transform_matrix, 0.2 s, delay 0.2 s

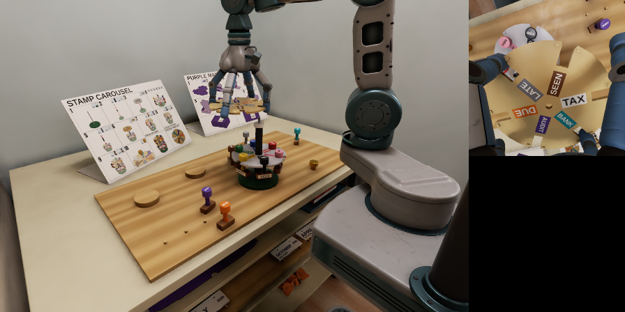R 503 89 258, 1 0 -100, 85 52 1, 144, tips 0 -77 157, 109 0 149, 0 86 156, -109 0 150. Base. Camera -85 543 452, 73 -53 -43, -60 -80 -2
matrix: -0.523 0.852 0.010 0.503 0.852 0.523 0.000 0.089 -0.005 0.009 -1.000 0.258; gripper: 0.144; thumb: 0.000 -0.077 0.157; index: 0.109 0.000 0.149; middle: 0.000 0.086 0.156; ring: -0.109 0.000 0.150
base: 0.000 0.000 0.000

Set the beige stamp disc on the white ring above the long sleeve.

matrix: -0.556 0.831 -0.001 0.462 0.831 0.556 0.003 0.044 0.003 0.001 -1.000 0.239; gripper: 0.129; thumb: 0.000 -0.071 0.158; middle: 0.000 0.074 0.159; ring: -0.109 0.000 0.149
